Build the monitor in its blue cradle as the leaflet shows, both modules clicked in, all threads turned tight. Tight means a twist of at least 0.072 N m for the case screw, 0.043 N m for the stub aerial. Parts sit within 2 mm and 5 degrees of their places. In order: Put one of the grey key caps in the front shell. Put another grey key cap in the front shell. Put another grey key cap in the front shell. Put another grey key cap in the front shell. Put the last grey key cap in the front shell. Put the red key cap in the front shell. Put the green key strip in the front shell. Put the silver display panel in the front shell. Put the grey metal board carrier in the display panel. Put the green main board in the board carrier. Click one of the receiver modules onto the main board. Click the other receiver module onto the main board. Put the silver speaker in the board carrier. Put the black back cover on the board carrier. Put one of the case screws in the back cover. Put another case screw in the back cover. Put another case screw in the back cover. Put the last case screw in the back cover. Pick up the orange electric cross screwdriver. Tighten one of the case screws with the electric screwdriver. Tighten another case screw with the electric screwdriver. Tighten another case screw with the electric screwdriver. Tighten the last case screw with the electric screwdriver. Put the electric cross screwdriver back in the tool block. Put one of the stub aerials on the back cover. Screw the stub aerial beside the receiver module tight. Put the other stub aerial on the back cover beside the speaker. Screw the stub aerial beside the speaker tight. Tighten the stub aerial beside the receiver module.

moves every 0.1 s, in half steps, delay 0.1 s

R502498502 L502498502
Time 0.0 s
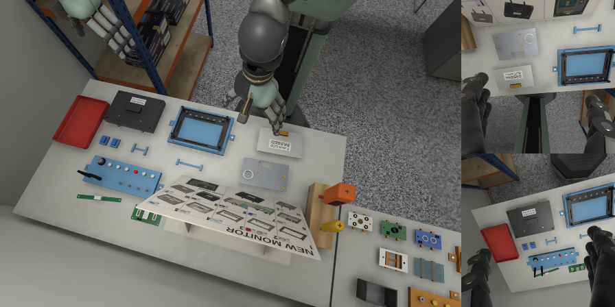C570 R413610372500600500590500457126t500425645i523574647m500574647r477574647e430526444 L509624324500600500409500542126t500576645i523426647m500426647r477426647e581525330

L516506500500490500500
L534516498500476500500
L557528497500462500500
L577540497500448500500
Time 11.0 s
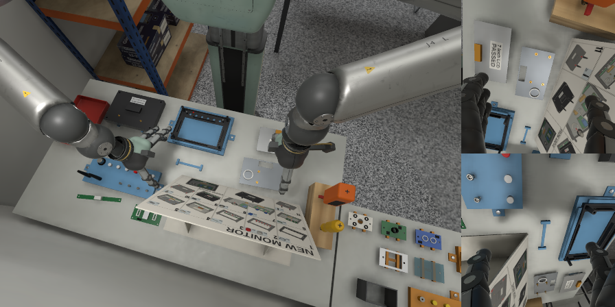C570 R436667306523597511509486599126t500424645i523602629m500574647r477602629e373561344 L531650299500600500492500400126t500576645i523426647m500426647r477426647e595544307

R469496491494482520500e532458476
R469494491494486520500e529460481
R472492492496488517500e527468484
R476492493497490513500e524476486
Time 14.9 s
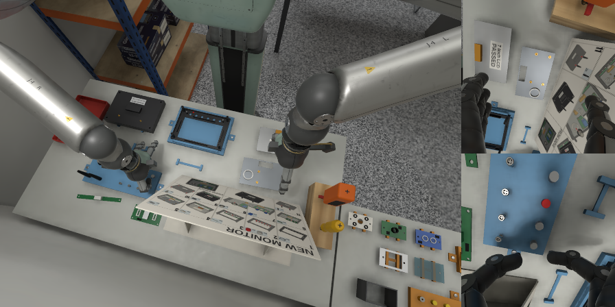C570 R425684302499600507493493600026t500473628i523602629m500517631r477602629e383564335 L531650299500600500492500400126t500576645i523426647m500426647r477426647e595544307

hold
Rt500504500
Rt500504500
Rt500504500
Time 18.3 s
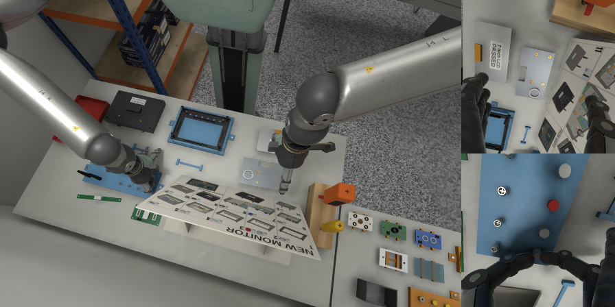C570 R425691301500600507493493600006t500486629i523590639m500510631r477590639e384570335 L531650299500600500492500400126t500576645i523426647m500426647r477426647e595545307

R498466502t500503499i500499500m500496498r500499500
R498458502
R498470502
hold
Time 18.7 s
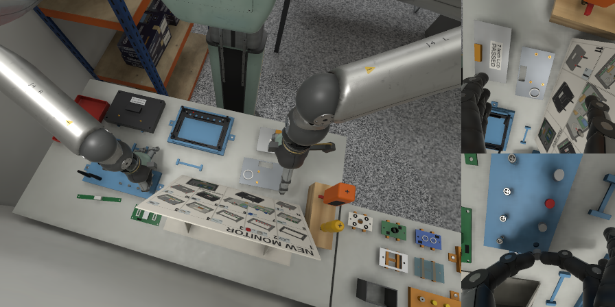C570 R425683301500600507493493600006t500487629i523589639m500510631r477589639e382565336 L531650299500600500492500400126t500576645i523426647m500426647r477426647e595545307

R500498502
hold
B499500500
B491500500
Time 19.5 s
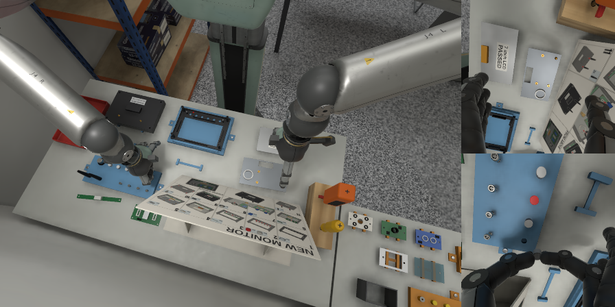C570 R427683312500600507494494600006t500487629i523589639m500510631r477589639e384565346 L533649309500600500492500400126t500576645i523426647m500426647r477426647e597545316

hold
hold
hold
hold
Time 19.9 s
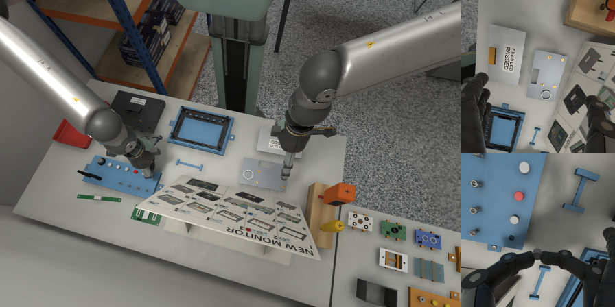C570 R427684310500600507494493600006t500487629i523589639m500510631r477589639e385566345 L533650307500600501492501400126t500576645i523426647m500426647r477426647e597545316

hold
hold
hold
hold
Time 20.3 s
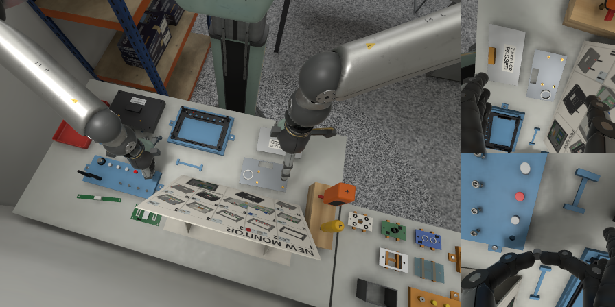C570 R427683311500600507494493600006t500487629i523589639m500510631r477589639e384565346 L533649308500600500492500400126t500576645i523426647m500426647r477426647e597545316

hold
R506480509
R519462520
R546468539
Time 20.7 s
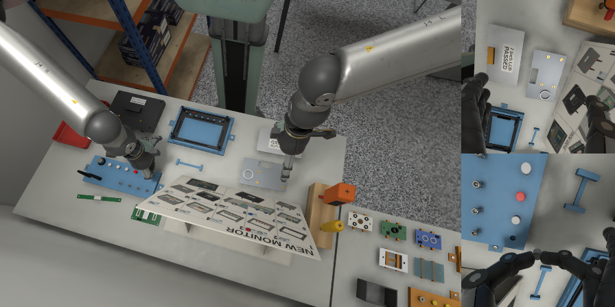C570 R428681311500600507494493600006t500487629i523589639m500510631r477589639e384563346 L533650307500600500492501400126t500576645i523426647m500426647r477426647e597545316

R569484558
R583494567
R582498565
R583500567e545510471
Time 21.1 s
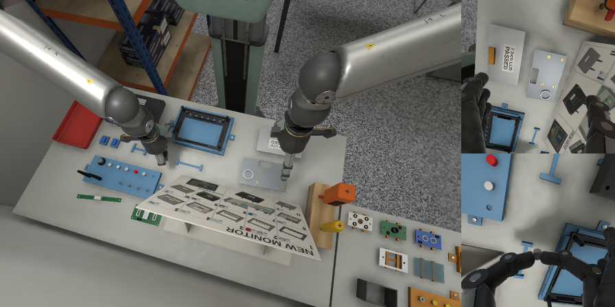C570 R444678324500600507494493600006t500487629i523589639m500510631r477589639e389565343 L533650308500600500492500400126t500576645i523426647m500426647r477426647e597545316

R583500569
R581498570500498500500
R581498570
R583498569
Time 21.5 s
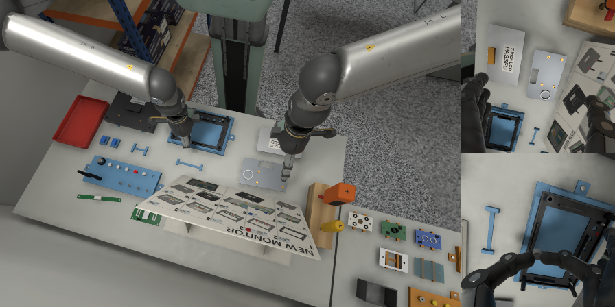C570 R462677338500600506493494600005t500487629i523589639m500510631r477589639e402568336 L533650308500600500492500400126t500576645i523426647m500426647r477426647e597544316

R581500566
R579508566
R573518561e584532483
R548534540e560536493
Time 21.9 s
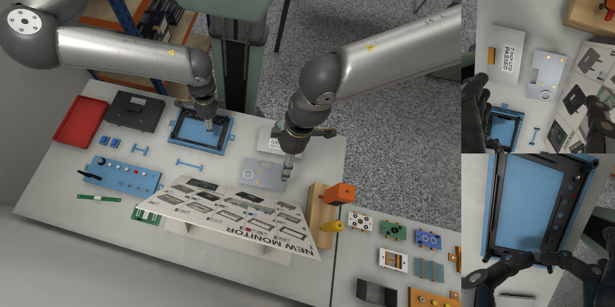C570 R480679352500600507493493600005t500487629i523589639m500510631r477589639e420575331 L533650308500600500492500400126t500576645i523426647m500426647r477426647e597545316

R519546518e527536500
R501532506
hold
hold
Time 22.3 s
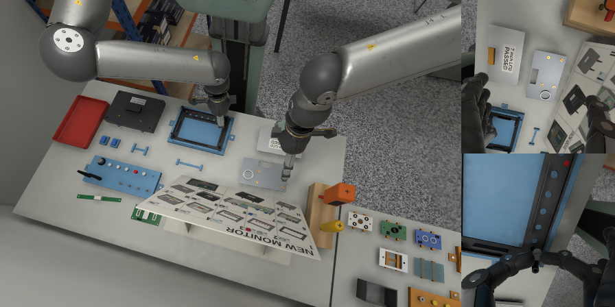C570 R485686356500600507493493600005t500487629i523589639m500510631r477589639e424580331 L533650308500600500492500400126t500576645i523426647m500426647r477426647e597545316

hold
R496506499
R491516498
R493518497
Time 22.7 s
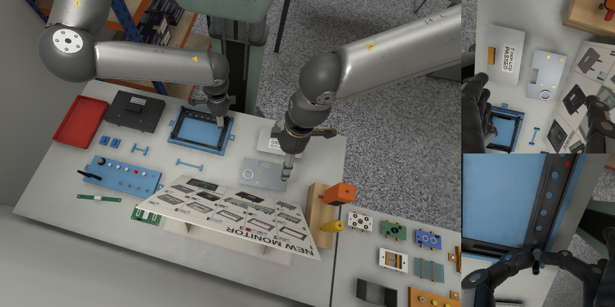C570 R484688355500600507493493600005t500487629i523589639m500510631r477589639e423581331 L533650308500600500492500400126t500576645i523426647m500426647r477426647e597545316

R496516501
R497510503
R498506502
hold
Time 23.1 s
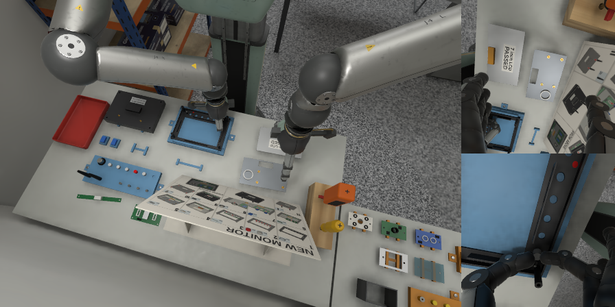C570 R483691355500600507493493600005t500487629i523589639m500510631r477589639e423583332 L533650308500600500492500400126t500576645i523426647m500426647r477426647e597545316

hold
hold
Rt500501499m500498500
Rt500500499m500499500
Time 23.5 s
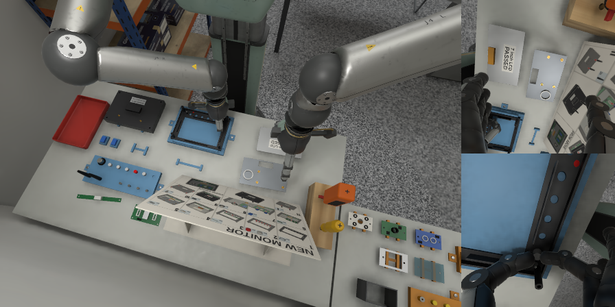C570 R483691355500600507493493600006t500487629i523589639m500510631r477589639e423583332 L533650308500600500492500400126t500576645i523426647m500426647r477426647e597545316

Rt500499500m500501500
hold
Rt500498500i500501500m500502499r500501500
Ri500507496m500503500r500507496
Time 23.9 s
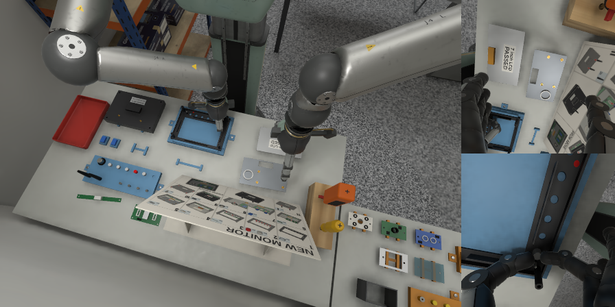C570 R483691355500600507493493600007t500486629i523589639m500511631r477589639e423583332 L533650308500600500492500400126t500576645i523426647m500426647r477426647e597545316

Ri500509494m500503500r500509494
Ri500509493r500509493
R498492502i500507494r500507494
R498478502i500505496r500505496
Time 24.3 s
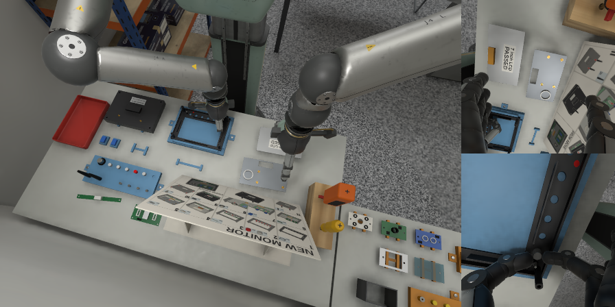C570 R483690355500600507493493600011t500485629i523599632m500514631r477599632e423582332 L533650308500600500492500400126t500576645i523426647m500426647r477426647e597545316

R498476502
hold
hold
hold
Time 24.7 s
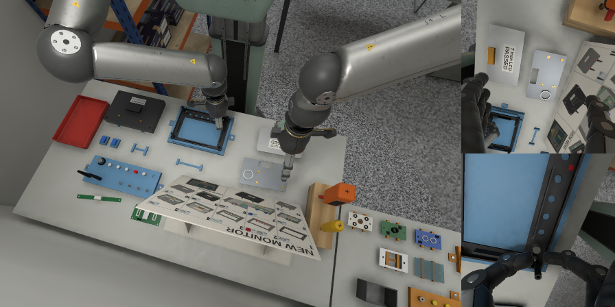C570 R483687355500600507493493600011t500485629i523602629m500514631r477602629e423580331 L533650308500600500492500400126t500576645i523426647m500426647r477426647e597545316

R480498486502510500500t500498500m500502500
R458496468502522500500
R436494453502532498500
R419494440502542498500
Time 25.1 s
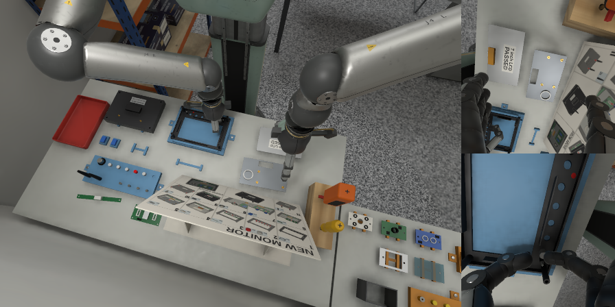C570 R478687350501600508504492600014t500483629i523602629m500515631r477602629e412579333 L533650308500600500492500400126t500576645i523426647m500426647r477426647e597545316

R414494435503546497500
R416494437504544499500e415478534
R413494434504546499500
R416494435504546499500
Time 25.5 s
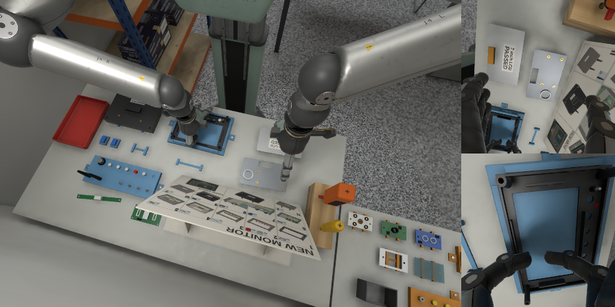C570 R459686336505599509537490592015t500483629i523602629m500516631r477602629e392575341 L533650308500600500492500400126t500576645i523426647m500426647r477426647e597545316

R413494434502546500500
R416494435502544498500
R414494435502544498500
R414492435502546500500e467494526
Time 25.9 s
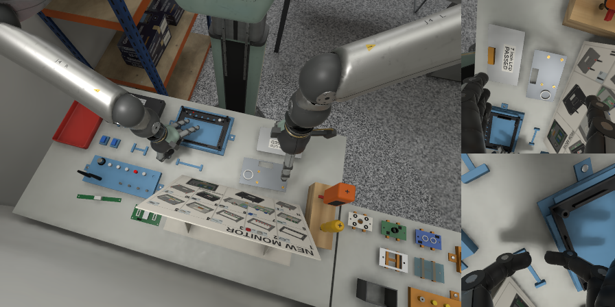C570 R438685319511599509570486571015t500483629i523602629m500516631r477602629e380573350 L533650308500600500492500400126t500576645i523426647m500426647r477426647e597545316

R418494437504544499500e480490519
R418496438504542499500
R434500451502534500500
R451506466500526500500
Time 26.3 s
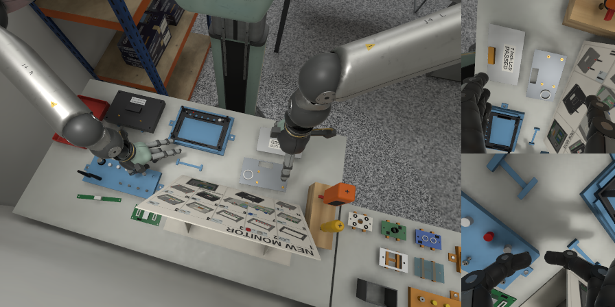C570 R422684307514599508586484548015t500483629i523602629m500516631r477602629e376573353 L533650308500600500492500400126t500576645i523426647m500426647r477426647e597545316

R473504481500514500500
hold
hold
hold
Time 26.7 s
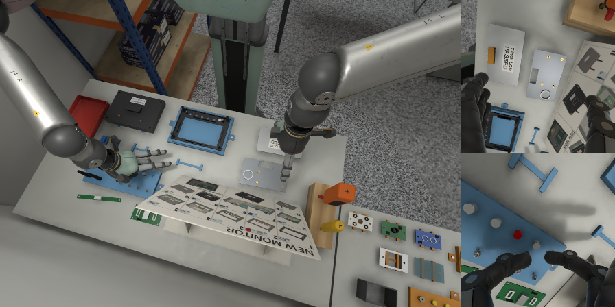C570 R417685303515599507590484540015t500483629i523602629m500516631r477602629e376574353 L533650308500600500492500400126t500576645i523426647m500426647r477426647e597545316

hold
hold
R500514502
R501528504498502500500
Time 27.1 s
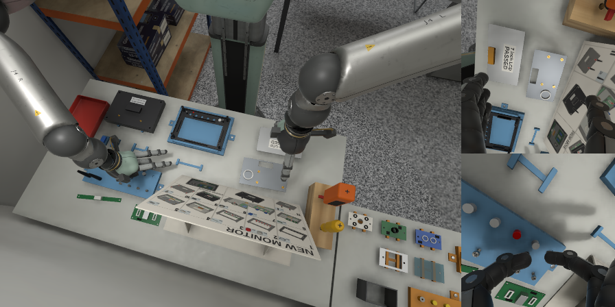C570 R418687303514599507590484540015t500483629i523602629m500516631r477602629e376574353 L533650308500600500492500400126t500576645i523426647m500426647r477426647e597545316

R501530506
R500522502
R500510502
hold
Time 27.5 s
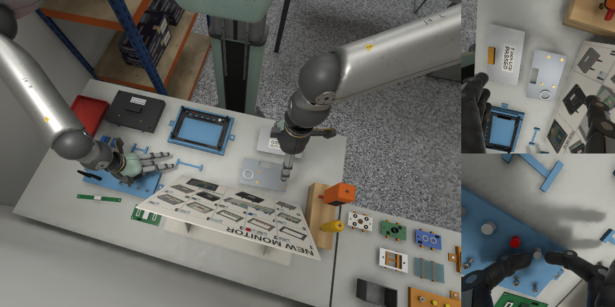C570 R418691303514599506591485540015t500483629i523602629m500516631r477602629e377577353 L533650308500600500492500400126t500576645i523426647m500426647r477426647e597545316

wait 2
Rt500504500m500496500
Rt500506500m500495500
Rm500495500
Rt500504500m500495500
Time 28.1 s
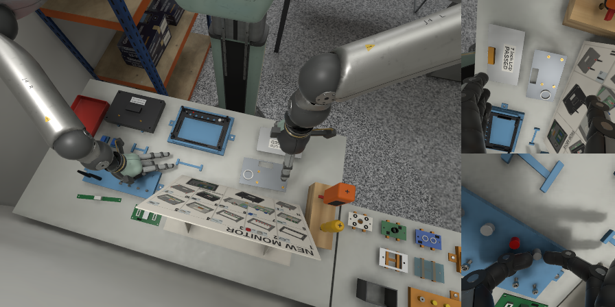C570 R418691304514599506591485540008t500486629i523602629m500512631r477602629e377577353 L533650308500600500492500400126t500576645i523426647m500426647r477426647e597545316

Rt500499500m500499500
Rt500501498i500498502m500496497r500498502
Ri500495505r500495505
Rt500502498i500494505m500496498r500494505
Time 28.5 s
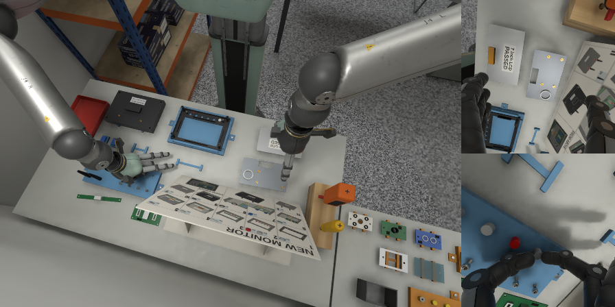C570 R418691304514599506591485540006t500487629i523602630m500510631r477602630e377577353 L533650308500600500492500400126t500576645i523426647m500426647r477426647e597545316

hold
Ri500496503r500496503
Rt500502499i500496503r500496503
R500492502
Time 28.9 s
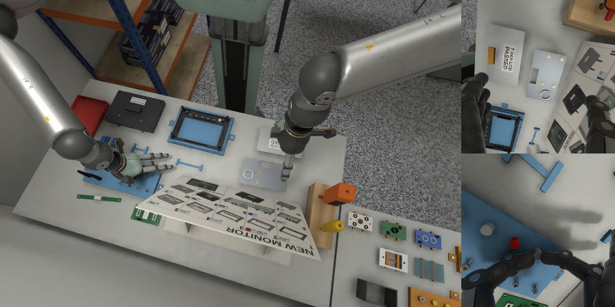C570 R418691304514599506591485540006t500487629i523595636m500510630r477595636e377577353 L533650308500600500492500400126t500576645i523426647m500426647r477426647e597545316

R498480502i500497502r500497502
R504464507500502500500
R514452515500506500500i500498502r500498502
R533454529500512500500i500497501r500497501
